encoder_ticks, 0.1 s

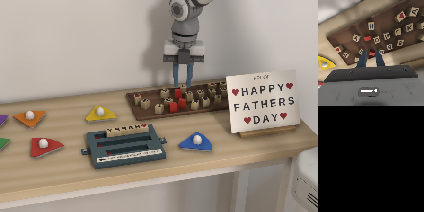R joints -21 43 92 0 45 50, 613 210 77, 1 0 -100, -49 -87 -1, 25. Torso joints 497. Base. Camera -492 886 743, 76 -41 -50, -47 -88 1
1811,2537,3092,2048,2556,2617,25,497,0,0,2048

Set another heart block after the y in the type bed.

1881,2534,3097,2041,2558,2348,25,497,0,0,2048
